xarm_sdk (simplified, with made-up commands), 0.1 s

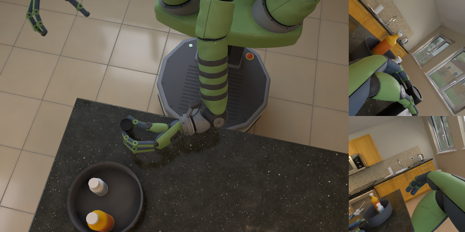R 378 -451 232, 63 61 -49, 77 -58 27, 118, tips 15 -28 141, 23 110 144, 6 110 144. L 606 -214 106, -8 -99 -8, -99 9 -5, 35, tips 15 -17 147, 23 -68 144, 6 -66 143. Camera 900 -5 1033, -35 -9 -93, -22 98 -1
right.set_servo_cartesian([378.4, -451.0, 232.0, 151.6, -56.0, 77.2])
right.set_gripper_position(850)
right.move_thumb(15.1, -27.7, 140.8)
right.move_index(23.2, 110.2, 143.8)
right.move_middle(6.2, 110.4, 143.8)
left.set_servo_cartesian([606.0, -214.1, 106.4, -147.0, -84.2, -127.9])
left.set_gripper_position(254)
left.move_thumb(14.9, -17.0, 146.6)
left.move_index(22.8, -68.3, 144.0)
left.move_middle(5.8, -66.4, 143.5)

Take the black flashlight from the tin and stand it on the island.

right.set_servo_cartesian([378.4, -451.0, 232.0, 151.5, -55.9, 77.3])
left.set_servo_cartesian([606.9, -214.1, 99.4, -147.2, -84.2, -127.7])
left.set_gripper_position(146)
left.move_thumb(16.9, -33.8, 147.1)
left.move_index(21.2, -55.1, 140.0)
left.move_middle(5.8, -61.4, 141.6)
